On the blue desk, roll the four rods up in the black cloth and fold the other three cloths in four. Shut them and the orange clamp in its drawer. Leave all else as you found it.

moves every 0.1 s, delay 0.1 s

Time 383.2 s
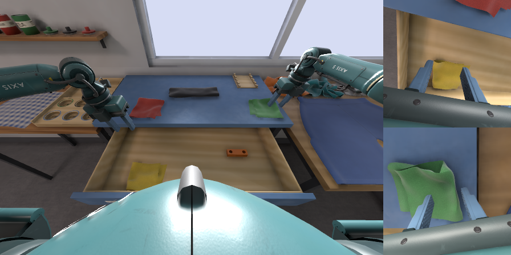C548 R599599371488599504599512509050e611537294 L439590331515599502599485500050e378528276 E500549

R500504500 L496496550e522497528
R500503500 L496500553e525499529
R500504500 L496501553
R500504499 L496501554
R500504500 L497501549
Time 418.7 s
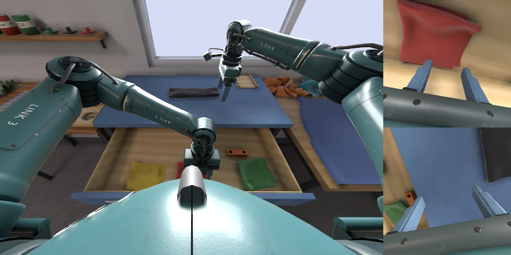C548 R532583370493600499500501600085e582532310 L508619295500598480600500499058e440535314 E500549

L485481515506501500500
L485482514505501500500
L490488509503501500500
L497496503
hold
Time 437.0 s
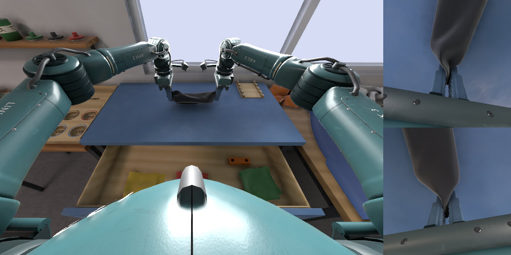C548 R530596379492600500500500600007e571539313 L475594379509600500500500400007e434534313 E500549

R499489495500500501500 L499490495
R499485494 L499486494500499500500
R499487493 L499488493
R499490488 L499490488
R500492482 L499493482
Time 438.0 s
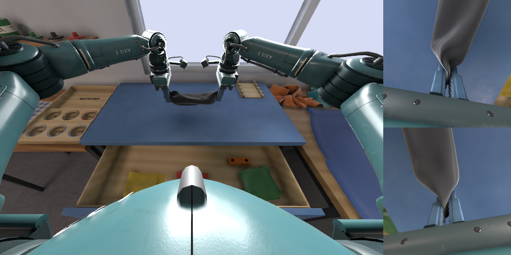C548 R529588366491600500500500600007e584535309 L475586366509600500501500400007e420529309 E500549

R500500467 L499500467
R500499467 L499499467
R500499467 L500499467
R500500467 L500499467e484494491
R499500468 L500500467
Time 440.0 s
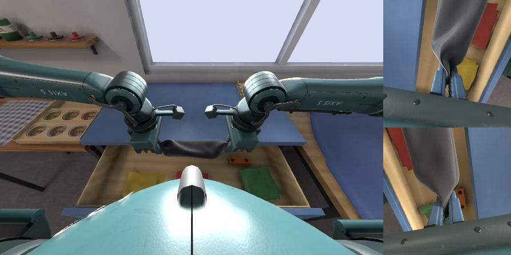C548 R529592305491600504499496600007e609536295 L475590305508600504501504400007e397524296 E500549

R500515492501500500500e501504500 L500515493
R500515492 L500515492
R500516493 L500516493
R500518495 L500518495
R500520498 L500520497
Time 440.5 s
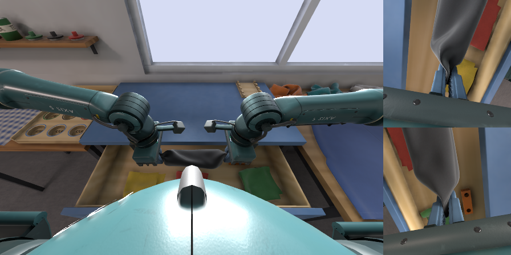C548 R529600301491599505499495600007e609539295 L475598300508600505501505400007e397528298 E500549

R500522500 L500521499
R500522500 L500521500501500499500
R500522500 L500522499
R500522500 L500522499e504509503
R500522500 L500521500e504510503
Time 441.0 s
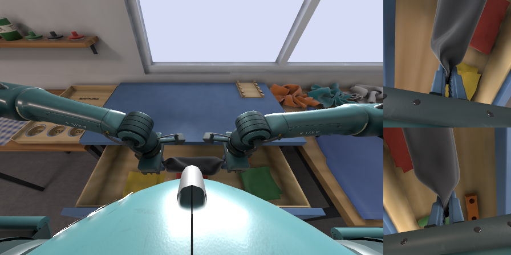C548 R529611300491599505499495600007e609546295 L475609300508600505501505400007e398535299 E500549

R500521500e499506500 L499521500e503512502
R501517500e499508499 L500517500
R501512501501500500500 L500512501
R500509500 L500509501
R500508501 L500508500
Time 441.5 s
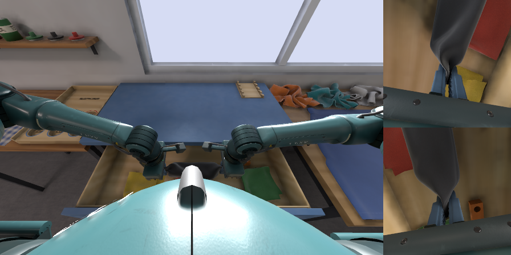C548 R529621300491599505499495600007e608551294 L475620300508600505501505400007e400540300 E500549

R500509501 L500509500
R500510501 L500509501
R500509501 L500508502
R500507502 L500507503
R500506503 L500507503
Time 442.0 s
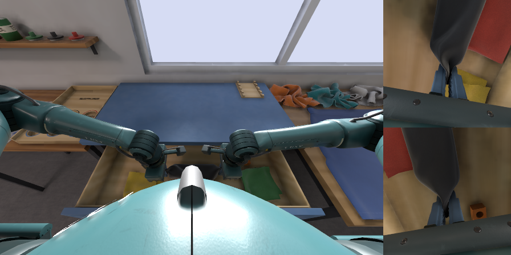C548 R529626301491599505499495600007e608554294 L475624300508600505501505400007e400543300 E500549

R500506504 L500507503
R500507504 L500507503
R500507503 L500506503
R500506502 L500506503
R500505502 L500506502
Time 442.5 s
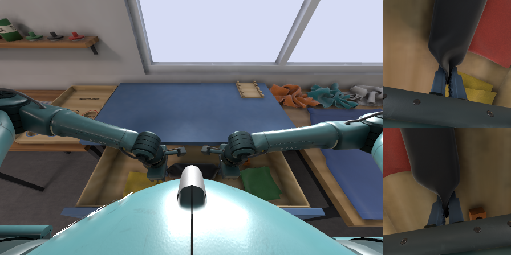C548 R529630302491599505499495600007e607555294 L475628302508599505501505400007e401546300 E500549

R500504501 L500505501
R500504501 L500504501
hold
L499502500
hold
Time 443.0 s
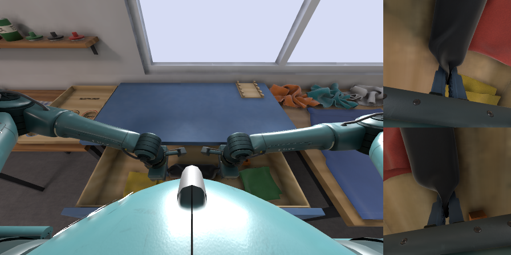C548 R529632303491599505499495600007e606556294 L475630303509599505501505400007e401547301 E500549

hold
hold
R501500500500500500508 L500500500500500500508
R501500500500500500523 L500499500500500500523
hold
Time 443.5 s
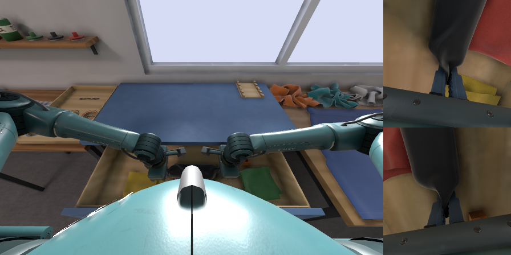C548 R529632303491599505499495600012e607556294 L475630303509599506501505400012e401547300 E500549

hold
R500499500
hold
hold
hold
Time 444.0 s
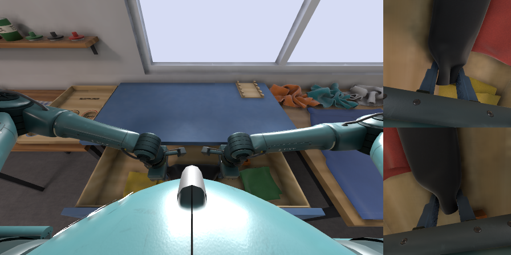C548 R529632303491599505499495600030e607556294 L475630303509599506501506400030e401547300 E500549

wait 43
R500500500500500500515 L500500500500500500515
L500499500
hold
hold
hold
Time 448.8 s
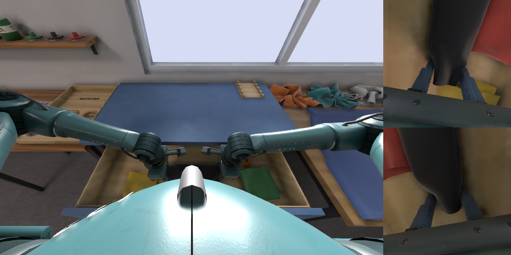C548 R529632303491599505499495600045e607556294 L475630303509599506501506400045e401546300 E500549

hold
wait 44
R500500500500500500515 L500500500500500500515
hold
R500499500
hold
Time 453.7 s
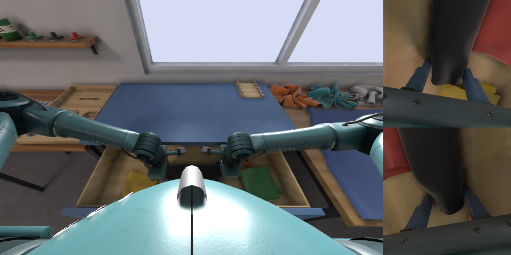C548 R529632303491599505499495600060e607556294 L475630303509599506501506400060e401546300 E500549

R500498500 L499498500
R501492500 L499492500
R501485499 L499486500
R501481499 L499482499e498485500
R501481499 L498482499e497485499
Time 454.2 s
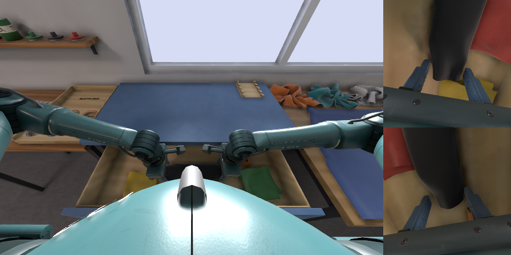C548 R530627303491599505499495600060e608555294 L475626303509599506501506400060e400545300 E500549

R502481499 L498482499
R502480499 L498481499
R502474495498500500500 L497474495498501501500
R503468491497501500500 L496468492497501501500
R504464488496501500500e505478498 L495464489496501500500
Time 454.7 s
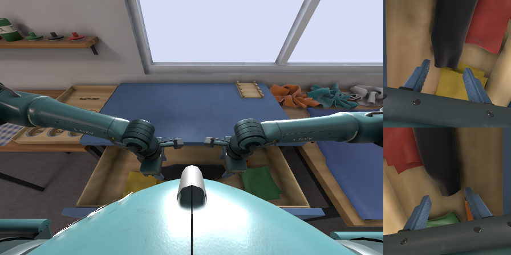C548 R531616301491600504499496600060e610549293 L474614301508600504500504400060e398538299 E500549

R504467489496500499500 L495467489496500500500
R502479493 L496479493
R501492497499500500500
hold
hold
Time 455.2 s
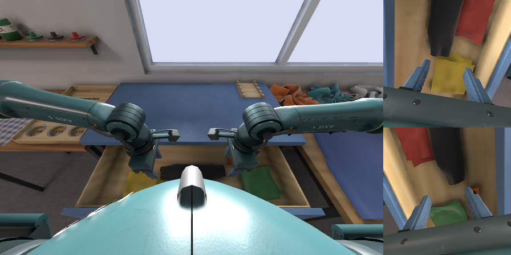C548 R532604298491600500500500600060e612542293 L472603297509600500500500400060e394531295 E500549

hold
hold
hold
L500500501
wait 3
R511487505500500500510 L499494500500500500490
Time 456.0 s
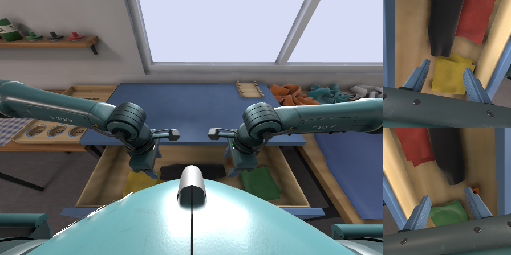C548 R532605298491600500500500600060e612542293 L472603298508600500500500400060e394531296 E500549

R521473510500500500520 L498489501500500500480
R527466512 L497485501
R528468512500500500518 L497486501500500500490
R532472515500503500500 L497490501
R537477518499506500506 L498494501500500500496
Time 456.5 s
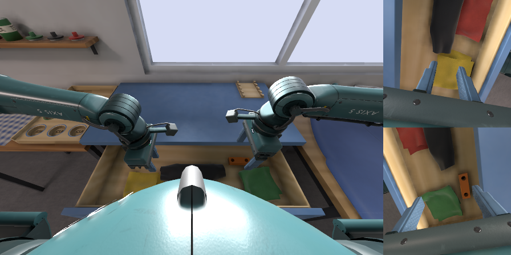C548 R544591303491600500500500600087e620536283 L471597298509600500500500400036e393528294 E500549

R540480519499508499500 L498496501
R540481520499508499507 L498496501500500500496
R540480520499508500500 L498496501
R537482518499507500500 L498496501
R524488512500505500500
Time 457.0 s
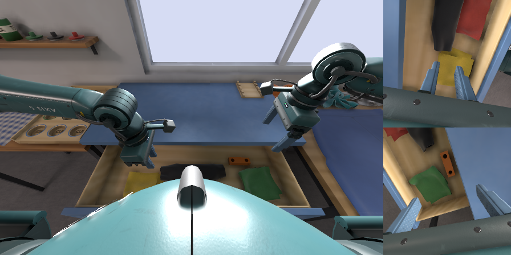C548 R564580313491600500514502599100e628534269 L470595298509600500500500400028e391527292 E500549

hold
hold
hold
hold
hold
B491500500
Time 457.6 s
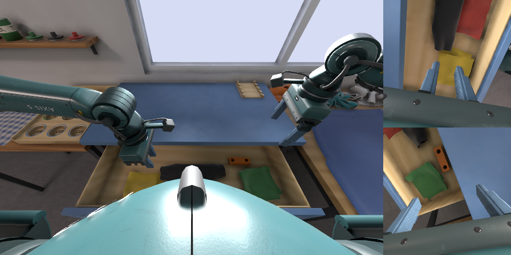C548 R568578315491600500517502598100e630534266 L469594299509600500500500400028e391527292 E500549

B475500500
L500499499 B460500500
B452500500
B454501500
B463501500
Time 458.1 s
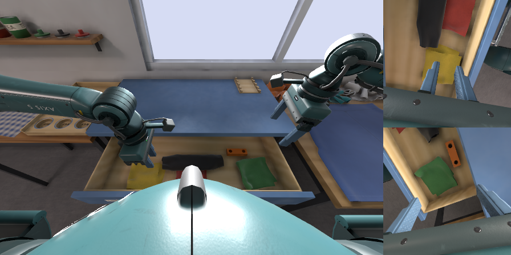C548 R568578315491600500517502598100e630534267 L469594299509600500500500400028e391527292 E500549

B480500500
hold
R501501502
hold
hold
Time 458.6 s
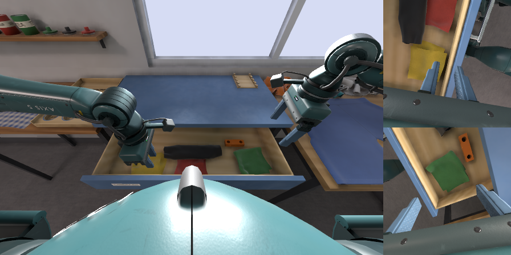C549 R568578315491600500517502598100e630534266 L469595299509600500500500400028e391527292 E500549

hold
hold
L512503491500500501500
L524506482500500502497
L530508478500500502500
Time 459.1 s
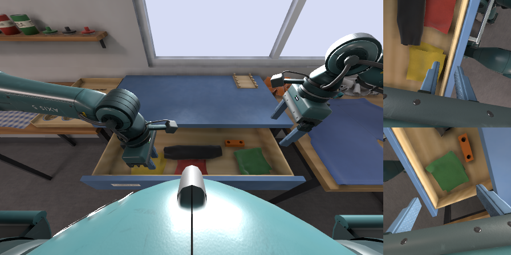C548 R568578315491600500517502598100e630534266 L473595296508600500500500400027e393527294 E500549

L530508478500500502500
L530508477500500502500
L529509478500500502500
L524513483501500502500e541503517
L518517487502500501500
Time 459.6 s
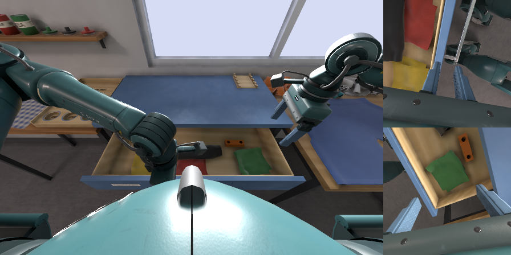C548 R568578315491600500517502598100e630534266 L488600285503600500500500400025e415528307 E500549

L515519489502500501500
L515519489502500501500
L515520490503500501500
L514519490503500501500
L509517494
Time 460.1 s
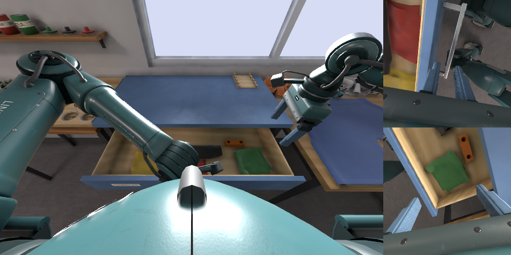C548 R568578315491600500517502598100e630534266 L496610279501600505500505400025e432533313 E500549

L505516498
L502515500
L501515500
L501516501
L501517501
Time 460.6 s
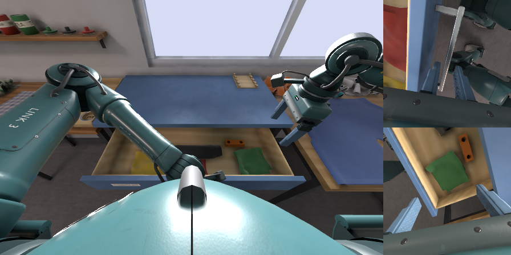C548 R568578315491600500517502598100e630534266 L498618278500600505500505400025e438539314 E500549

L500517501
L500516501
L500510501
hold
hold
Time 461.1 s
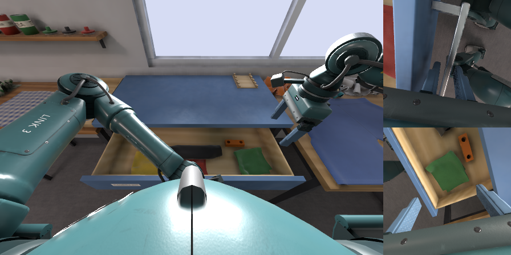C548 R568578315491600500517502598100e630534266 L499625279500600505500505400025e439545313 E500549

hold
L500500500500500500475
hold
hold
hold
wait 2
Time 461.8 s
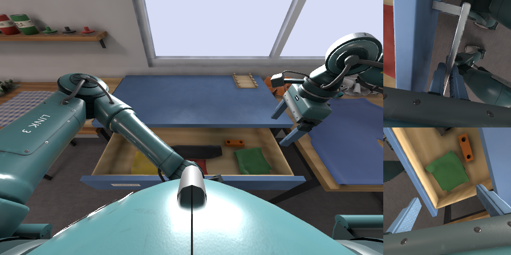C548 R568578315491600500517502598100e630534266 L499625279500600505501505400010e439545313 E500549

hold
hold
L500500502
L500500505
L500500512502501501500
L500500518e497491501
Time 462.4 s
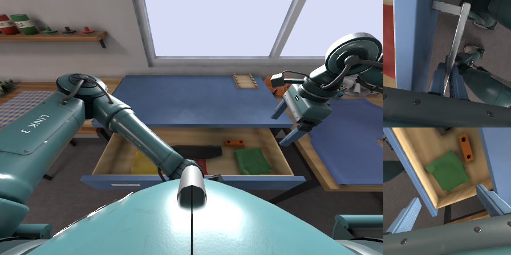C548 R568578315491600500517502598100e630534267 L499625279500600504501504400010e438545313 E500549

L500500522504501501500
L500500523505501500500
L500500523506501500500
L500500524506501500500
L500500523506501500500
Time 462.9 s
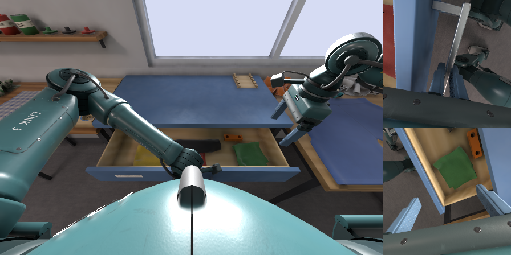C548 R568578315491600500517502598100e630534266 L499625288500600506501506400010e435542313 E500549

L501500524506501500500
L501500524507501500500
L501500524507501500500
L501500523506501500500
L501500523506501500500
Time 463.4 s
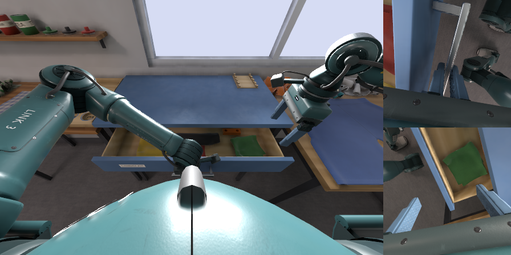C548 R568578315491600500517502598100e630534266 L498625299499599513501513401011e434540313 E500549

L501500523507501500500
L501500523507501500500
L501500523507501499500e501494500
L501499523507501499500
L501499523507501500500
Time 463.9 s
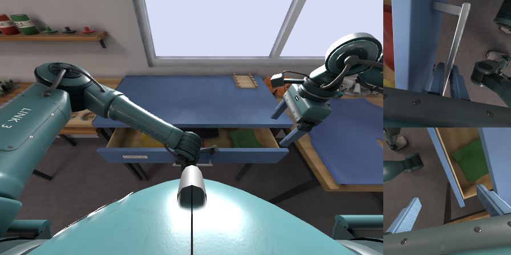C548 R568578315491600500517502598100e630534266 L498625309499598519501519402012e433538313 E500549

L501499524507501500500
L501500524507501500500
L501500523507501500500
L501500523507501500500
L501499522507502500500
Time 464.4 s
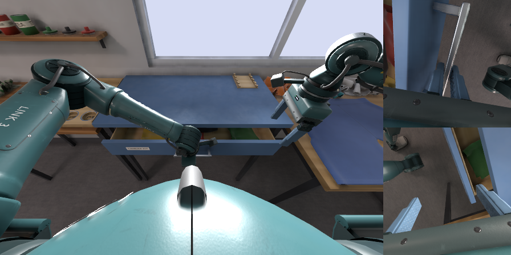C548 R568578315491600500517502598100e630534266 L498625319499596527501527404013e433537313 E500549

L501499520506502500500
L501499517505502500500
L502500515505502499500
L502500514505502499500
L502500514505502500500
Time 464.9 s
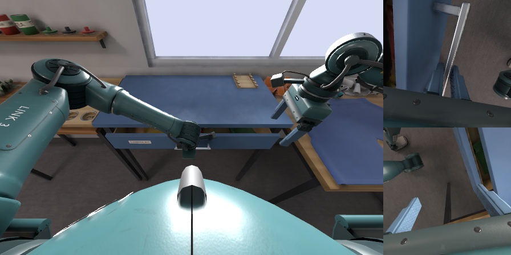C548 R568578315491600500517502598100e630534266 L498625328499594533501533406013e433537313 E500549

L501500514
L501500512503501500500
L502500510
L502500509
L502500509
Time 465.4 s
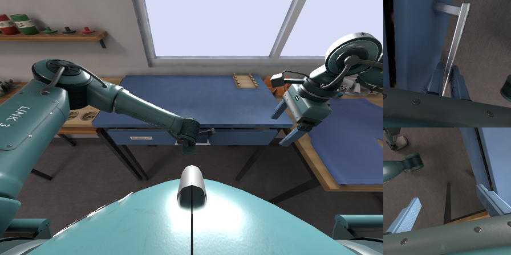C548 R568578315491600500517502598100e630534266 L498625334499593536501536407013e433537313 E500549

hold
hold
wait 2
L502500502
L502500504
L502500505
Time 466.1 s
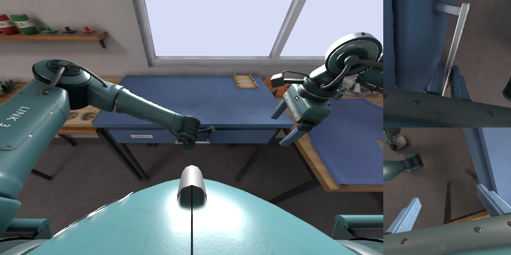C548 R568578315491600500517502598100e630534266 L498625336499593536501536407013e433538313 E500549

L502500505
L502500505
L502500505
L502500504
L502500504
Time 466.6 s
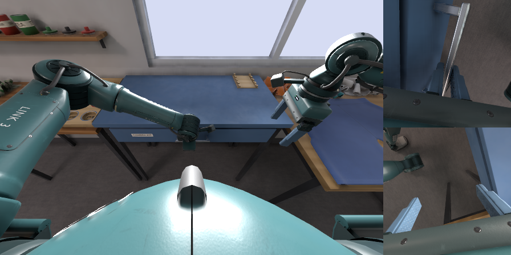C548 R568578315491600500517502598100e630534266 L498625338499593536501536407013e433538313 E500549

L502500504
L502500505
L502500505
L502500505
L502500505
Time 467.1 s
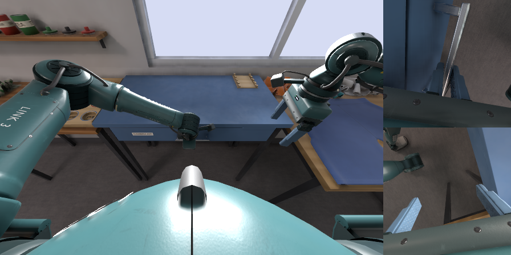C548 R568578315491600500517502598100e630534266 L498625339499593536501536407013e433538313 E500549

L502500506
L500500500500500500500
L501500500501501500500
hold
hold
L501500501
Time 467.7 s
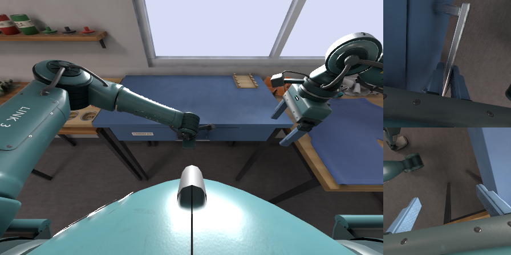C548 R568578315491600500517502598100e630534266 L498625339499593536501536407013e433538313 E500549

hold
L502500501502501500500
hold
L502500501502502500513
hold
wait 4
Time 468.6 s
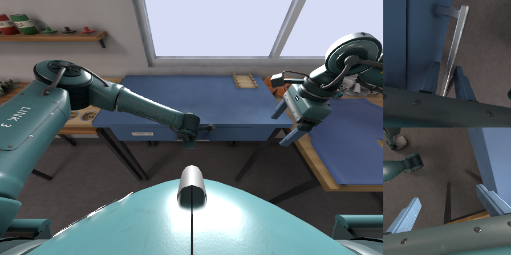C548 R568578315491600500517502598100e630534266 L499625340500593537499537407026e433538313 E500549

L500498499
L500491497
L500485494
L500482493
L499482493
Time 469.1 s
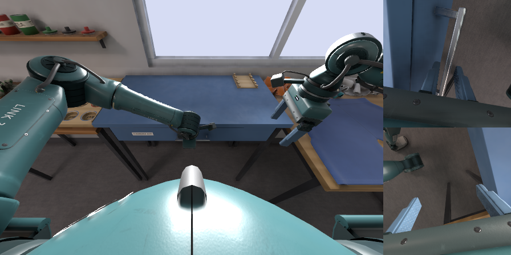C548 R568578315491600500517502598100e630534266 L499621338500593538499538407026e433536313 E500549

L500481493
L497481493500499500508
L488479490497498499500
L479477487494498498516
L474476485493498497500
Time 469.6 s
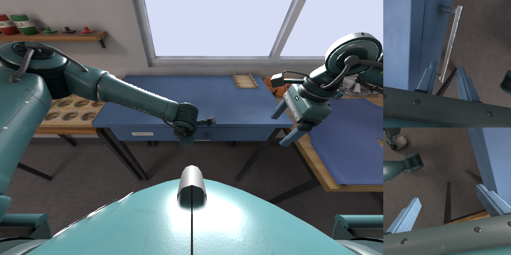C548 R568578315491600500517502598100e630534266 L495610333500594535501535406039e428530312 E500549

L473476485493498497509
L473476485493498497500
L472476485493498498508e466485482
L473476485493498498500e466485480
L472477486493498498513
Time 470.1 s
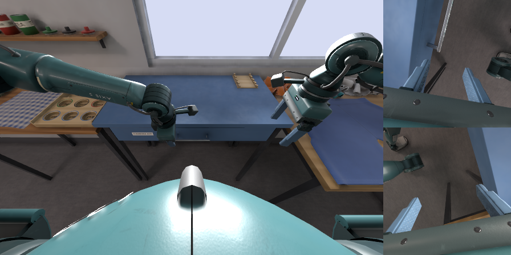C548 R568578315491600500517502598100e630534266 L481598326504597524506524403060e410522304 E500549

L467479489493497498500
L461481492493497498517
L458482493493497499500
L458483493494497499516
L459483493494497499500
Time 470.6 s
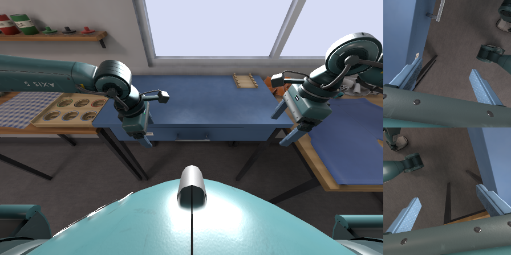C548 R568578315491600500517502598100e630534266 L462587320507599513511512401090e391520290 E500549

L459482493493497499516
L458482493493497499500e477502466
L462484493494497500500
L477491496
L491497499
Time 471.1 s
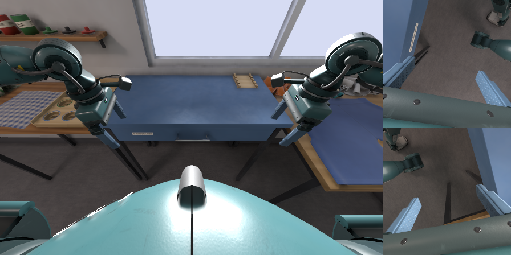C548 R568578315491600500517502598100e630534266 L442578316509600503516501401110e377522272 E500549

hold
L500500500500500500500
hold
hold
hold
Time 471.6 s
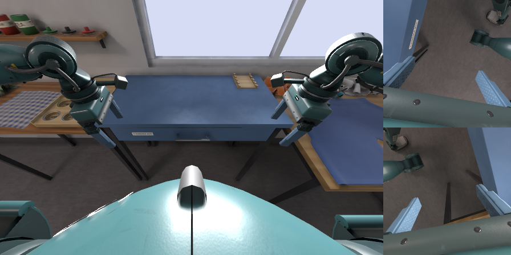C548 R568578315491600500517502598100e630534266 L441578316509600503516501401110e376522270 E500549

hold
hold
hold
hold
hold
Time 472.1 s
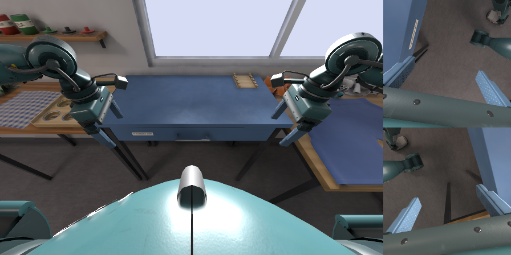C548 R568578315491600500517502598100e630534266 L441578316509600503516501401110e376522270 E500549

done
